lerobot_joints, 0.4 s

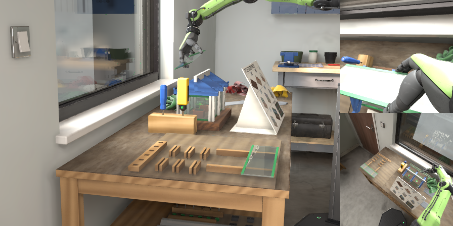R joints -61 109 46 53 -157, 440 -633 284, 34 71 -61, 27 -70 -67, 81, tips 15 -2 125, 23 98 126, 6 90 126, -10 44 56. Torso joints 822. Base. Camera 2197 617 451, -77 -61 -19, -62 79 0
{"j1.pos": -61.1, "j2.pos": 109.1, "j3.pos": 45.8, "j4.pos": 53.3, "j5.pos": -157.0, "grip.pos": 84, "thumb_x.pos": 14.6, "thumb_y.pos": -2.3, "thumb_z.pos": 124.6, "index_x.pos": 23.4, "index_y.pos": 97.7, "index_z.pos": 126.2, "middle_x.pos": 5.8, "middle_y.pos": 89.7, "middle_z.pos": 125.7, "ring_x.pos": -10.1, "ring_y.pos": 43.5, "ring_z.pos": 55.7, "t1.pos": 821.6, "forward.pos": 0.0, "left.pos": 0.0, "turn_left.pos": 0.0}

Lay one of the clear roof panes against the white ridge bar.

{"j1.pos": -60.8, "j2.pos": 109.3, "j3.pos": 45.0, "j4.pos": 54.7, "j5.pos": -156.9, "grip.pos": 69, "thumb_x.pos": 14.8, "thumb_y.pos": 12.7, "thumb_z.pos": 125.8, "index_x.pos": 22.4, "index_y.pos": 88.2, "index_z.pos": 127.4, "middle_x.pos": 5.7, "middle_y.pos": 81.8, "middle_z.pos": 125.6, "ring_x.pos": -10.1, "ring_y.pos": 43.6, "ring_z.pos": 55.8, "t1.pos": 773.7, "forward.pos": -0.1, "left.pos": 0.0, "turn_left.pos": 0.0}
